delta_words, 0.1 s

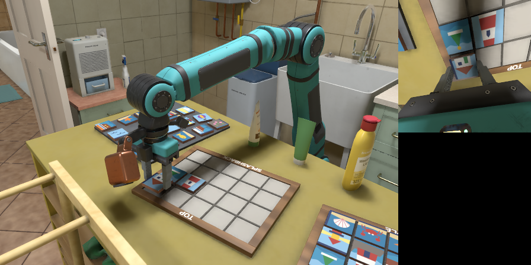R -102 469 630, 0 100 0, 81 -1 -59, 54. Camera 507, 0 47 88, 100 -1 0

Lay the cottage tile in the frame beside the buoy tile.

R left 1 down 9 away 1 tipleft 1 close 10
